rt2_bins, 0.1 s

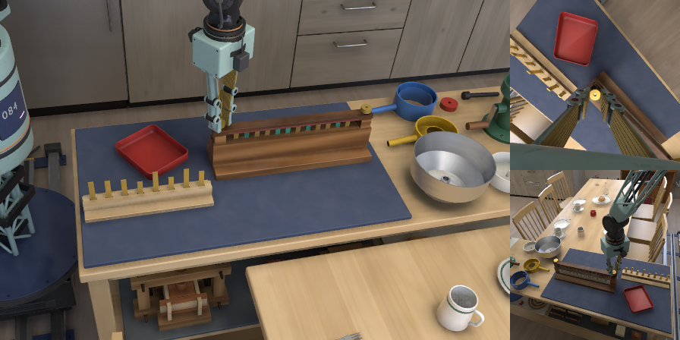R 701 28 165, 0 0 -100, 38 93 0, 25. Base. Camera 1019 -1042 1081, -14 70 -69, 96 27 8

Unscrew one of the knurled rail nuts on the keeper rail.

0 128 128 128 128 128 159 255 128 128 128
